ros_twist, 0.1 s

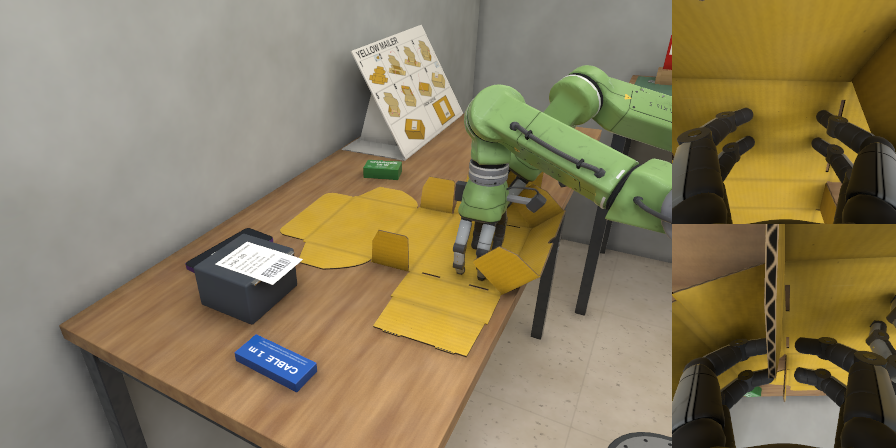R 531 -121 46, 50 0 -87, 0 100 0, 22, tips 19 -19 131, 18 19 131, -18 19 131, -18 -19 131. L 505 42 16, 1 -1 -100, 0 100 -1, 69, tips 18 43 145, 18 -42 145, -18 -43 145, -18 42 145. Base. Camera 322 805 512, 46 -75 -48, -87 -50 -5

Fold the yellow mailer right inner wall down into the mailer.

right_twist: {linear: {x: -0.001, y: -0.002, z: 0.038}, angular: {x: 0.00, y: 0.00, z: 0.00}}
right_gripper: {position: 0.022}
right_thumb: {thumb_x: 0.000, thumb_y: 0.000, thumb_z: 0.000}
right_index: {index_x: 0.000, index_y: 0.000, index_z: 0.000}
right_middle: {middle_x: 0.000, middle_y: 0.000, middle_z: 0.000}
right_ring: {ring_x: 0.000, ring_y: 0.000, ring_z: 0.000}
left_twist: {linear: {x: 0.000, y: 0.000, z: 0.000}, angular: {x: 0.00, y: 0.00, z: 0.00}}
left_gripper: {position: 0.054}
left_thumb: {thumb_x: 0.000, thumb_y: 0.000, thumb_z: 0.000}
left_index: {index_x: 0.000, index_y: 0.000, index_z: 0.000}
left_middle: {middle_x: 0.000, middle_y: 0.000, middle_z: 0.000}
left_ring: {ring_x: 0.000, ring_y: 0.000, ring_z: 0.000}
cmd_vel: {linear: {x: 0.000, y: 0.000}, angular: {z: 0.00}}
